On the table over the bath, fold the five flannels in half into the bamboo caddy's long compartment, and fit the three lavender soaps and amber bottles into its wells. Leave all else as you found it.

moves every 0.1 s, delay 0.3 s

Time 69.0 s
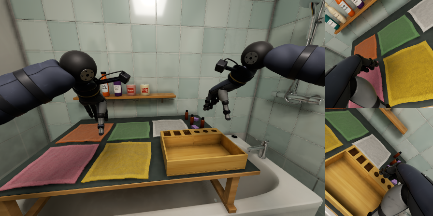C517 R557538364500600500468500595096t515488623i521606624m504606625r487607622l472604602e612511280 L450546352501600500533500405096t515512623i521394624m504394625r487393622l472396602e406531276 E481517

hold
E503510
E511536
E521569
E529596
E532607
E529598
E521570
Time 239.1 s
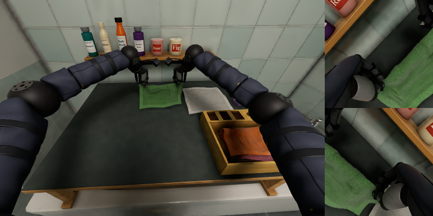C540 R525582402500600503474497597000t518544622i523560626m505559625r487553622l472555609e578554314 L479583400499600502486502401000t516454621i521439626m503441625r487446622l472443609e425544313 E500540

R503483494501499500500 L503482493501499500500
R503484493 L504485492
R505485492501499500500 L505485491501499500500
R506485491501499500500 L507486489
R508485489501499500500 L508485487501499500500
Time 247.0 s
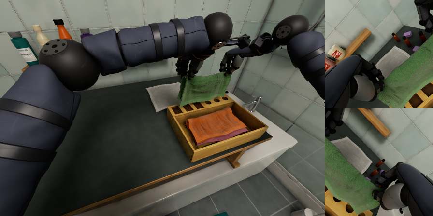C540 R575558379495599515450484585000t518544622i524560626m504559625r487553622l472555609e621553289 L532555365495599516513516402000t516453621i521439626m503441625r487446622l472443609e460522309 E500540

R503510494 L503510496
R503509494 L502509496501499500500
R503508494500500501500 L502507495
R502507493 L503506493
R503505493 L502505492
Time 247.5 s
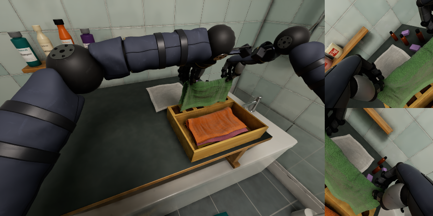C540 R577564376495599516449483585000t518544622i524560626m504559625r487553622l472555609e624556285 L534561363495599516513517402000t516453621i521439626m503441625r487446622l472443609e461525310 E500540

R502504493 L502505492
R502504492 L503504491
R503504491 L503504490
R503503491 L503504489e502498499
R503503491e507498490 L503504490e502496498
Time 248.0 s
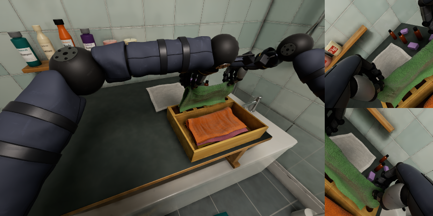C540 R579567372494598516449483585000t518544622i524560626m504559625r487553622l472555609e627558281 L535564359494598517514517402000t516453621i521439626m503441625r487446622l472443609e462525310 E500540

R502504491 L503504490e502499499
R503504491 L504504490
R503504492 L504504491
R503504492 L503504491499500500500
R502504492 L503505491
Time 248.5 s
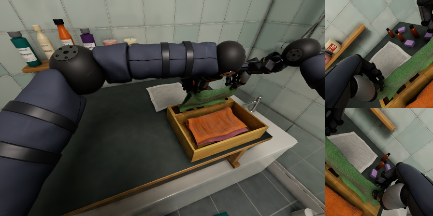C540 R580569368494598516449483585000t518544622i524560626m504559625r487553622l472555609e631558276 L537566353494598517514517402000t516453621i521439626m503441625r487446622l472443609e463525310 E500540

R502504492499500499500 L503505491499500500500
R503504492 L502505491
R503505492499500500500 L502505491499500500500
R502504492499500500500 L503505491
R502504493 L503504492499500499500
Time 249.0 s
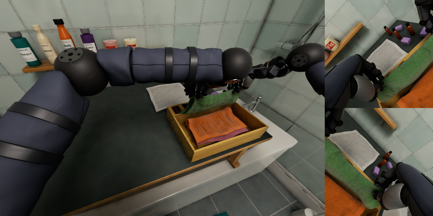C540 R582571363495599515449484585000t518544622i524560626m504559625r487553622l472555609e633558272 L539569348495599515514516402000t516453621i521439626m503441625r487446622l472443609e464526310 E500540

R502503494499499500500 L502504493498500499500
R501502495 L501503495
R501501497499500499500 L501502497
R501501498
L500500499
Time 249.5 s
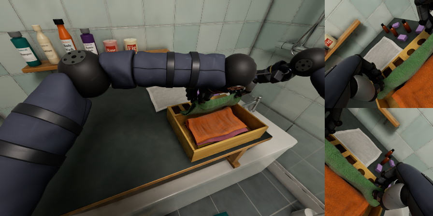C540 R583573359495599514449485585000t518544622i524560626m504559625r487553622l472555609e635558268 L540571344495599513514514402000t516453621i521439626m503441625r487446622l472443609e465527310 E500540

hold
hold
R500500499 L500500498
R500501497 L501501496
R501501494 L501502494
R502502492499500500500 L502503493499501500500
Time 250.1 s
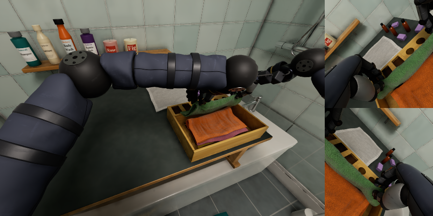C540 R583574359496599513449486585000t518544622i524560626m504559625r487553622l472555609e635558268 L540571344495599513514514402000t516453621i521439626m503441625r487446622l472443609e465527310 E500540

R503503491 L502503491
R503504491499501500500 L502504490499500499500
R503504491 L503505490
R503505491499500500500 L503506490499500500500e503499499
R503505491 L503506490499500500500
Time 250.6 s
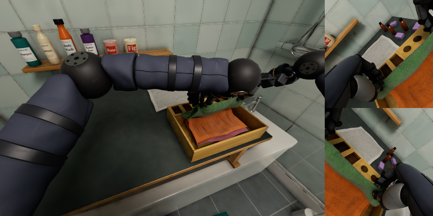C540 R584575355496599512449487585000t518544622i524560626m504559625r487553622l472555609e637558264 L541573340496599512513513402000t516453621i521439626m503441625r487446622l472443609e466528310 E500540

R503505491498500499500 L502505491499500500500
R502506492 L502506491498500500500
R502506492 L502507492498500499500
R503506492498500500500 L503507492
R503507492 L503507491499500500500
